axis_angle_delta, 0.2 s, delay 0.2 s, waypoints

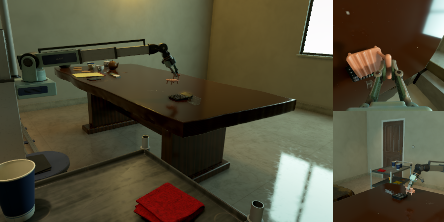R 943 -448 909, 45 -24 -86, 88 -2 47, 11. Base. Camera -289 -1826 1200, 61 73 -30, 78 -63 4

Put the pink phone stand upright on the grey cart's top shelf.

position: 0.0 0.0 0.0; rotation: 0.22 0.03 0.98 0.6; gripper: 0.8
base: -0.1 -10.9 -0.1
